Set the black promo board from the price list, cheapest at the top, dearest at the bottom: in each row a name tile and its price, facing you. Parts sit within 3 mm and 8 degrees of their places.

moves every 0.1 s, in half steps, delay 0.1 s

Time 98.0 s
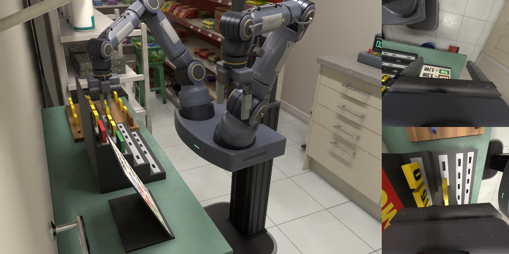C526 R422634556500600500592500539011e457548620 L530600477500600500548500412110e584541534

R501498502
hold
R501500502
R501508502
R501516502
R501520502
R501520502
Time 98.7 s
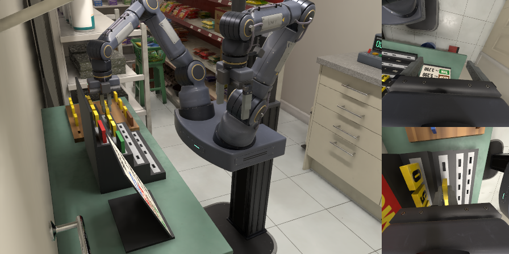C526 R422635556500600500592500539011e456548620 L530600478500600500548500412110e584541534

R501518502
R501514502
R501508502
hold
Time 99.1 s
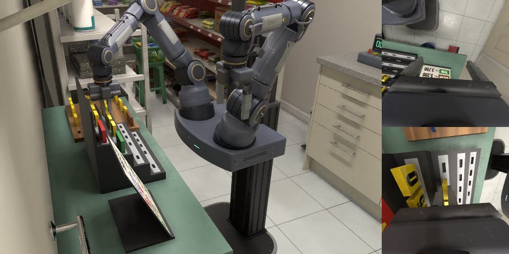C526 R422640555500600500592500539011e455549619 L530600478500600500548500412110e584541534

hold
R502500503500500500515
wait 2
R501500502
hold
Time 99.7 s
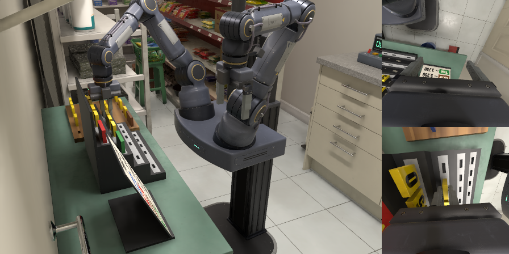C526 R422640556500600500592500539022e455549619 L530600478500600500548500412110e584541534

hold
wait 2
R501480502
R501462504
R495456526
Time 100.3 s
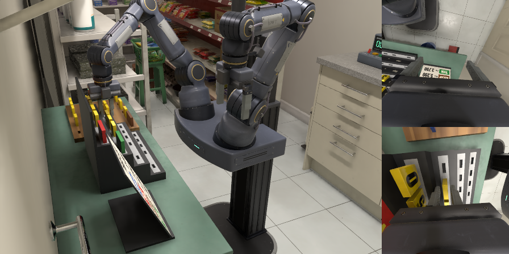C526 R422637556500600500592500539026e456548620 L530600477500600500548500412110e584541534

R486462551
R476474578
R469488599
R459502604
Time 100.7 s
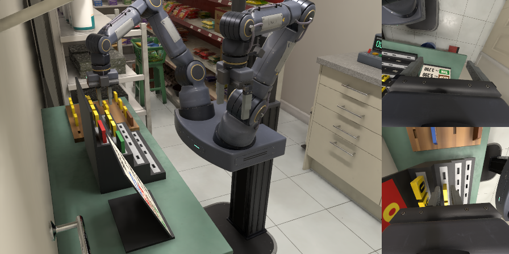C526 R418631568500600500592500539026e461545630 L530600478500600500548500412110e584541534

R450512600
R443522591
R437530583
R431536578
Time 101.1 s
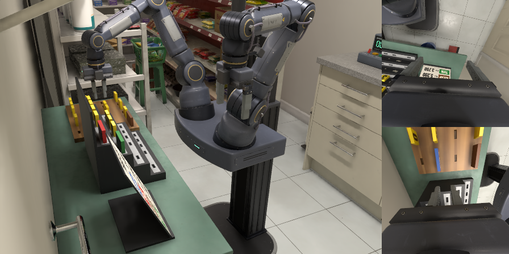C526 R406634589500600500592500539026e461547636 L530600478500600500548500412110e584541534

R428536577
R427534573
R427536573
R427536573
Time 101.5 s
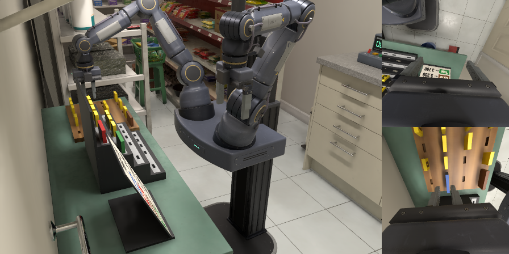C526 R392641604501600500592499539026e455551638 L530600478500600500548500412110e584541534

R429534572
R427536573
R429534572
R434534568
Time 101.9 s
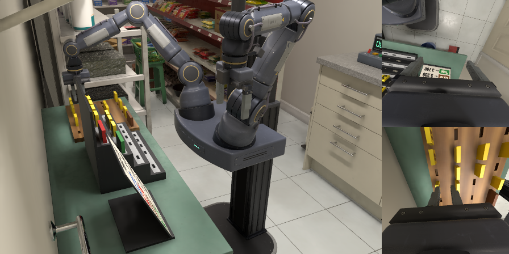C526 R375650620501600500592499539026e444560640 L530600478500600500548500412110e584541534

R447532555
R467532533
R488528511
R498514501
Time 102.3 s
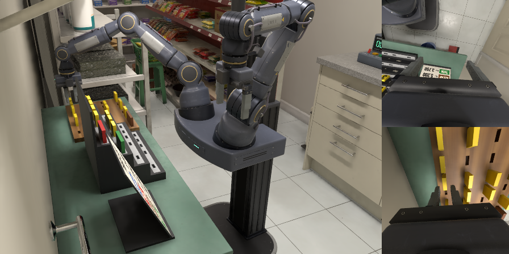C526 R363658632501600500592499539026e436571642 L530600478500600500548500412110e584541534

hold
R503498500
hold
R503500500
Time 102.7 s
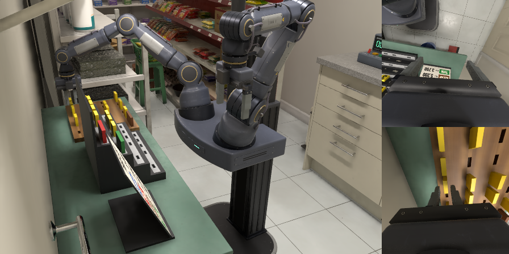C526 R363660632500600500592500539026e435572642 L530600478500600500548500412110e584541534

R502514499
R502530499
R503534500
R503528500
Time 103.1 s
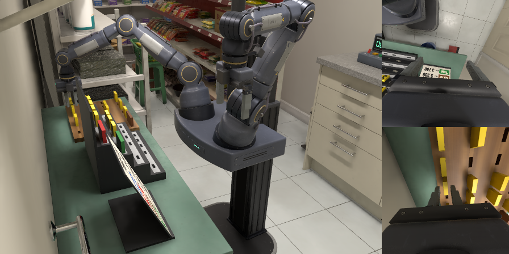C526 R363664632500600500592500539026e433574642 L530600478500600500548500412110e584541534

R503514500
hold
hold
R502498499500500500474
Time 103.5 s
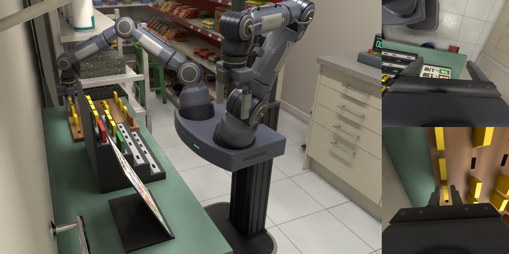C526 R363667632500600500592500539026e433574642 L530600478500600500548500412110e584541534

hold
hold
hold
hold
hold
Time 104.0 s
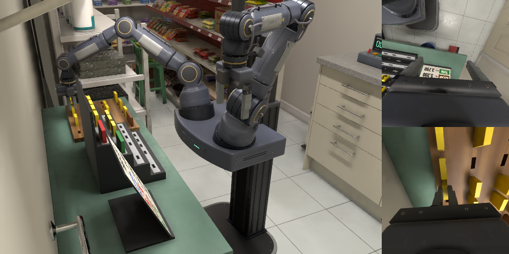C526 R363667632500600500592500539011e433575642 L530600478500600500548500412110e584541534

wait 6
R502480499
R502458499
R503430498
R510412493
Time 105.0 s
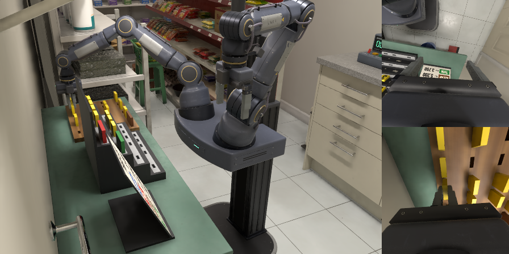C526 R363663632500600500592500539011e434573642 L530600478500600500548500412110e584541534

R526418475
R546440455
R561460438
R570470430
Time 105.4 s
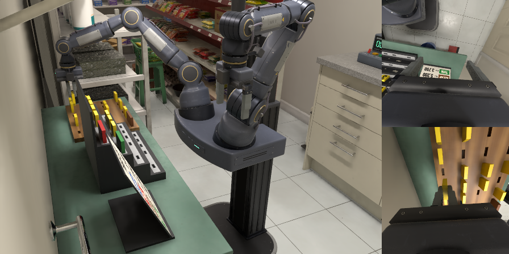C526 R368647626500600500592500539011e441563641 L530600478500600500548500412110e584541534

R572476426
R572476426
R573476427
R573474427
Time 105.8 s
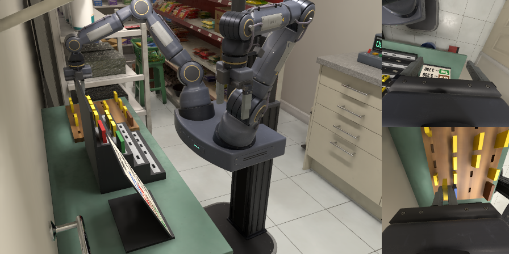C526 R384641610500600500592500539011e451554638 L530600478500600500548500412110e584541534

R574474426
R573476424
R572476423
R568476424
